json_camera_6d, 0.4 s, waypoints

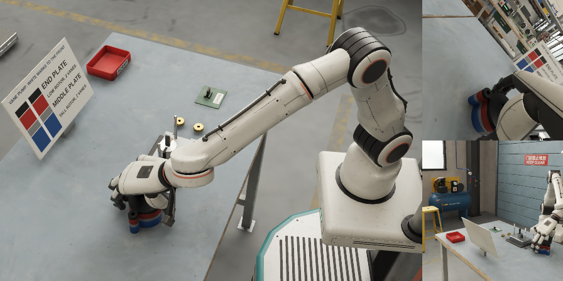R -164 170 1303, 3 54 84, -94 -27 20, 105, tips 21 3 177, 34 129 178, 9 130 178, -14 59 86, -31 56 77. Base. Camera 1097, 4 -69 -72
{"arm": {"position": [-0.164, 0.170, 1.303], "rotation": [-0.339, 0.799, -0.497, -0.941, -0.273, 0.202], "gripper": 0.105, "thumb": [0.021, 0.003, 0.177], "index": [0.034, 0.129, 0.178], "middle": [0.009, 0.130, 0.178], "ring": [-0.014, 0.059, 0.086], "little": [-0.031, 0.056, 0.077]}, "base": [0.000, 0.000, 0.000]}

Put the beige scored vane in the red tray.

{"arm": {"position": [-0.163, 0.147, 1.278], "rotation": [-0.340, 0.799, -0.496, -0.940, -0.275, 0.202], "gripper": 0.105, "thumb": [0.021, 0.004, 0.177], "index": [0.033, 0.130, 0.178], "middle": [0.009, 0.130, 0.178], "ring": [-0.015, 0.058, 0.093], "little": [-0.030, 0.055, 0.084]}, "base": [0.000, 0.000, 0.000]}
